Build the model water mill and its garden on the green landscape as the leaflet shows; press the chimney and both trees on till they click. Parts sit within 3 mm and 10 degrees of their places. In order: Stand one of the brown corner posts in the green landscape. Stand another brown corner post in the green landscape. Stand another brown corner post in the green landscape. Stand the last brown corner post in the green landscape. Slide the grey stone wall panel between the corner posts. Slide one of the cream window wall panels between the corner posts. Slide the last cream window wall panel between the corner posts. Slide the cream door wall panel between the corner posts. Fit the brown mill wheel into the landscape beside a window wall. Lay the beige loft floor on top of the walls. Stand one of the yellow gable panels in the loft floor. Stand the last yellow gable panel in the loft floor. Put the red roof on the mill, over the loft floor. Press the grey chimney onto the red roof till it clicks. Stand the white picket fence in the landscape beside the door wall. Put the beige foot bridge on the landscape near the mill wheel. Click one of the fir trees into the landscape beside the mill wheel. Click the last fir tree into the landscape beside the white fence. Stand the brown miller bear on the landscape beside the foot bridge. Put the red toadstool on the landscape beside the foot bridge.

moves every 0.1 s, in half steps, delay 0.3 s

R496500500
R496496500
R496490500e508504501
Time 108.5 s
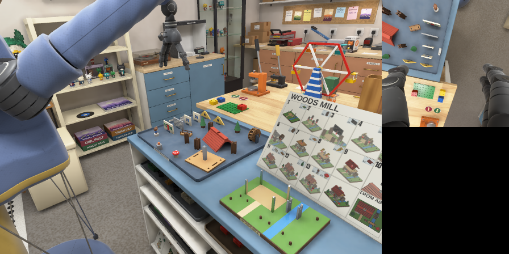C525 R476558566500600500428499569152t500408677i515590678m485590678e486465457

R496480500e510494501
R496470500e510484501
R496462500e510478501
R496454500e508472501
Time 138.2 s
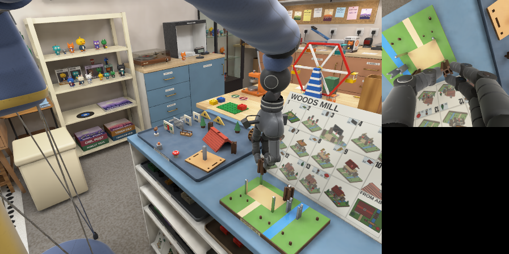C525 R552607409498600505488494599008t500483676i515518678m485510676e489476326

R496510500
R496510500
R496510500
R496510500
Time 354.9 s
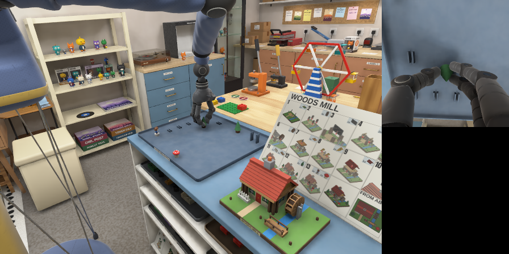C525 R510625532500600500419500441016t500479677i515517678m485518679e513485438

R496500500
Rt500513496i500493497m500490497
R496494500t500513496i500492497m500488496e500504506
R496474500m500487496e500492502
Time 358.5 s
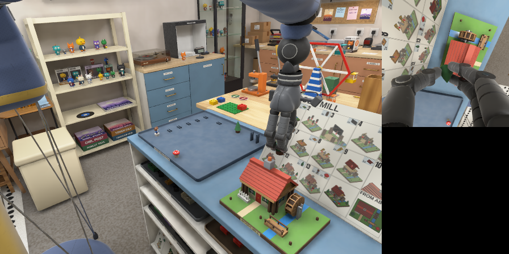C525 R563590402497600497433495426012t500481676i515514677m485517678e492470330

R542522405498496498500
R535548422
R526576446498498498500
R512592473498498498500
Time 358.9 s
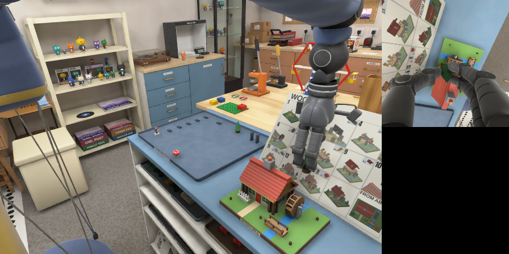C525 R574592380497600496435495425012t500481676i515514677m485517678e488472325

R501592492498496498500
R494572502e542512559
R494550504e533514552
R496524504
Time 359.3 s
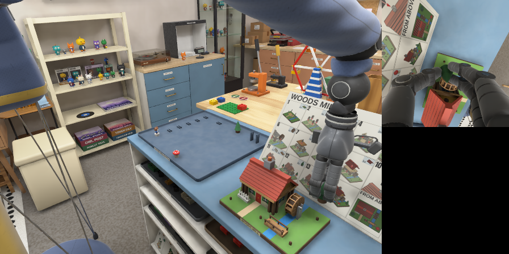C525 R579608370497600495436494423012t500481676i515514677m485517678e490474328

hold
hold
hold
hold
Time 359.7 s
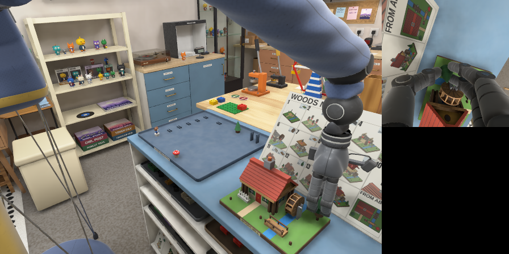C525 R579617370497600495437494423012t500481676i515514677m485517678e492475331

R496502500502502500500i500490497m500481492
R498508500504502500500
R496510500
R496508500502500500500
R496506502
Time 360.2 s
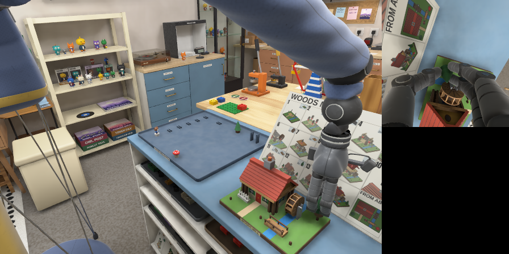C525 R579618370498600495437495423012t500481676i515514677m485517678e492475331

R496508502
R494510502
R494510500
R496510500
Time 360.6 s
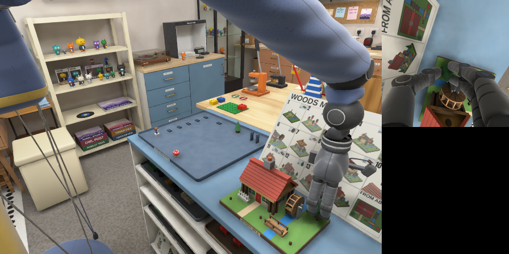C525 R579620370497600497436496423012t500481676i515514678m485517678e493476332

R496510500
R496508500
R496496500
hold
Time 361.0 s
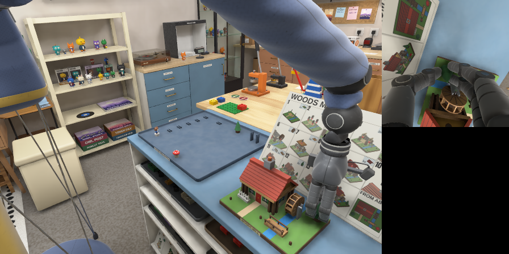C525 R579622370497600497436496423012t500481676i515514678m485517678e493476333

hold
hold
hold
hold
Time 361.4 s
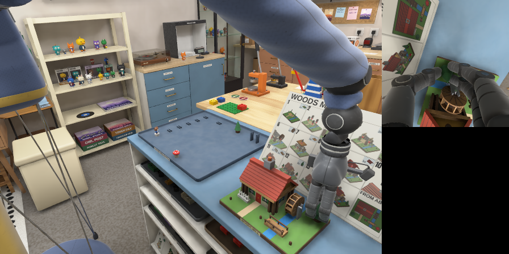C525 R579622370497600497436496423011t500482676i515514678m485517678e493477333

Rt500513496i500492497m500484494
R498498502t500505499i500497499m500494498
Rt500499500i500501500m500501500
Rt500498500i500502500m500502500
R496498500t500497500i500503500m500502500
Rt500496500i500504500m500503500
Rt500492500i500512500m500507499
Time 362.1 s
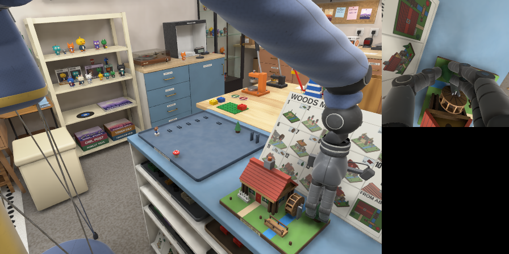C525 R579622370497600497436496423013t500481676i515515678m485519678e493476333

Rt500494500i500513499m500508499
Ri500509500m500505500
Ri500502500
R496496500
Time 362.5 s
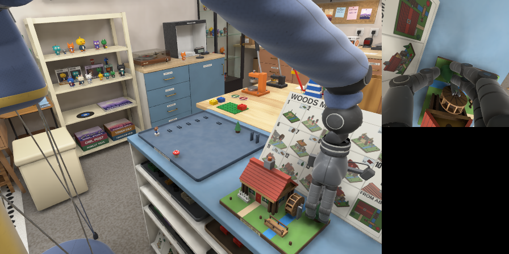C525 R579622370497600497436496423020t500477676i515518678m485522678e493476333

R496478500m500499500
R496452500
R494422500500502500500
R492400501500506500500
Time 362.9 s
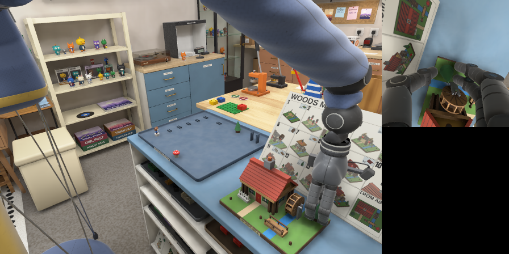C525 R579622370497600497436496423033t500472676i515528678m485528678e493476333

R487394515500512502500
R480398531500518502500
R468422558500522502500
R457448579498524502500
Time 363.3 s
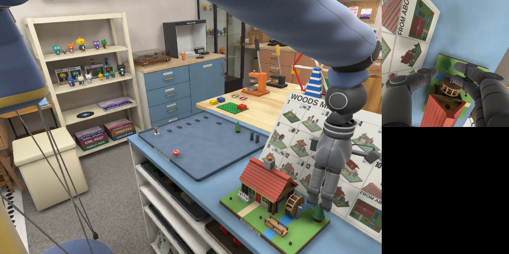C525 R579611370498600497436497424032t500472676i515527678m485527678e489474326

R450476597498526502500
R447492601500528502500
R445498601502530502500
R443500600502532502500
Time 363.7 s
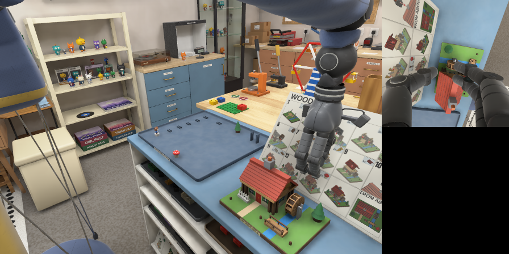C525 R575592379499600498426498433032t500472676i515527678m485527678e486473323

R445498601502532502500
R445500601500532500500
R447500603500534500500
R451498603502534500500
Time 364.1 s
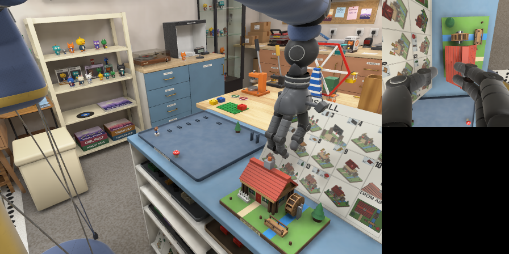C525 R563590402498600498412497452032t500472676i515527678m485527678e490472328

R457498603502534500500
R461500606502534500500
R467500608500534500500
R473500608500536500500
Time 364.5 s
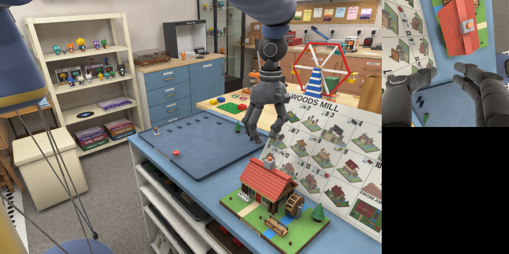C525 R553590424498600499403498475032t500472676i515527678m485527678e496472337

R481500611502536500500
R487502611502534500500
R493502610500534498500
R499500612500532498500
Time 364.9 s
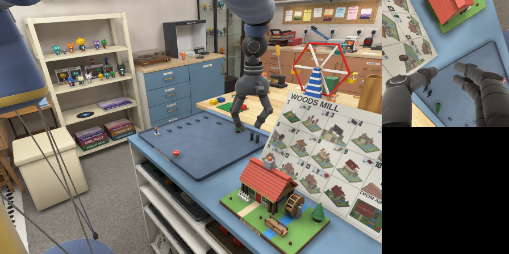C525 R547590443498600499400498497032t500472676i515527678m485527678e504473352

R505502611500532498500
R507504611500530498500
R509502611500530498500e525462630
R511502611500528498500e521460634
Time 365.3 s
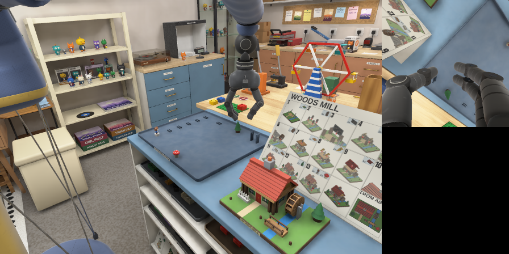C525 R546591467499600500403499522032t500472676i515527678m485527678e511475371

R516500615500528498500e515484635
R511512611500526498500e506520627
R508532585502522498500
R504550560502518498500
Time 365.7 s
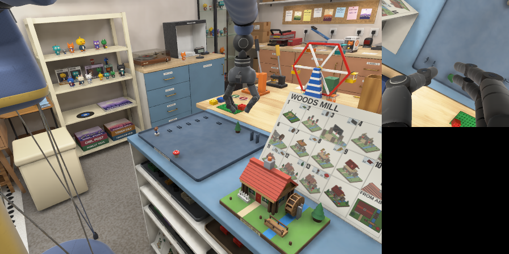C525 R549593492499600500411499545032t500472676i515527678m485527678e516471395

R500560528500514498500
R497546508500508498500
R496526498502504498500
hold
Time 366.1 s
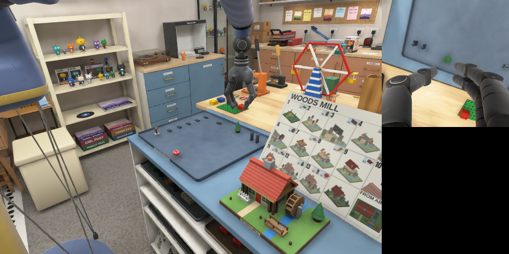C525 R551599511499600500420499559032t500472676i515527678m485527678e517474415

hold
R490522495t500497500i500502500m500502500
R488548493
R488570493498500498500e494546526
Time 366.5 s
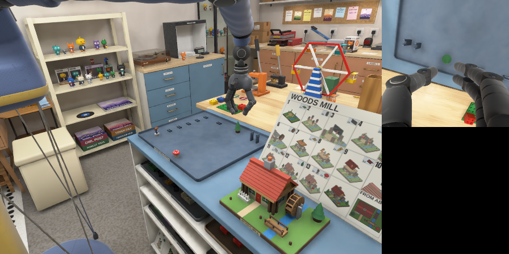C525 R552605513499600500422499563032t500472676i515527678m485527678e516478417

R492576497e494548534
R494566500e492546530
R496546498e492538524
R496522498
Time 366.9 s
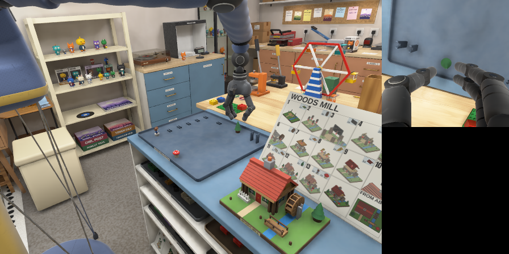C525 R550614512500600500422500563037t500470676i515529678m485529678e516482418

hold
hold
hold
Rt500503500i500496500m500496500
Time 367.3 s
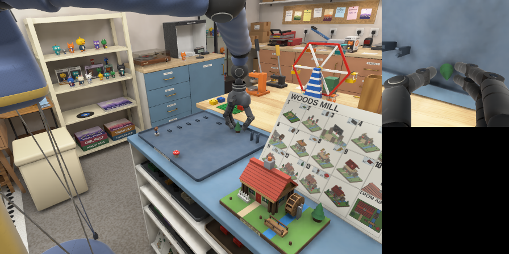C525 R550625512500600499422500563037t500469676i515529678m485529678e515487420

Rt500504500m500495500
Ri500496500m500495500
Rt500504500i500496500m500495500
Rt500504500i500496500m500495500
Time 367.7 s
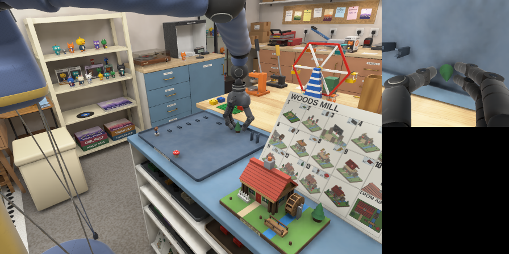C525 R550625511500600500422501563034t500471676i515528678m485528678e515488420

Ri500496500m500495500
Rt500504500i500496500m500495500
Rt500504500i500496500m500495500
Ri500496500m500495500
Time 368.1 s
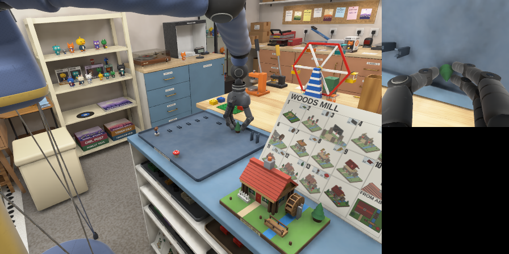C525 R550625511500600500422501563024t500476676i515523678m485522678e515488420

Rt500499500i500496500m500499499
Ri500496500m500500499
Rt500499500i500496500
Rt500501500i500501500m500499500
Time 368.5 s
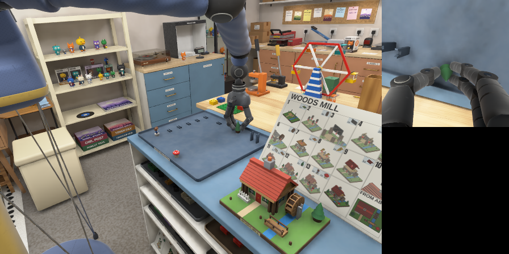C525 R550625511500600500422501563017t500478676i515518678m485518679e515488420

Rt500508498i500496499m500494499
Rt500512496i500494497m500491497
Rt500510496i500493497m500492497
Rt500510496i500492497m500491497
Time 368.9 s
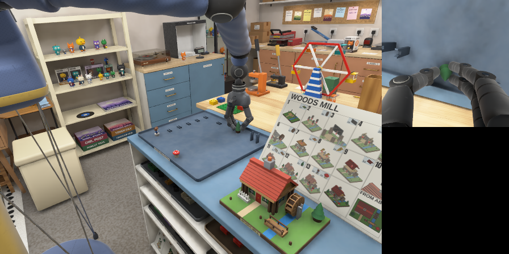C525 R550625511500600500422501563017t500477676i515516678m485518678e515488420

Rt500511496i500491497m500490497
Rt500512495i500490496m500489496
Rt500513495
Rm500489496
Ri500490496
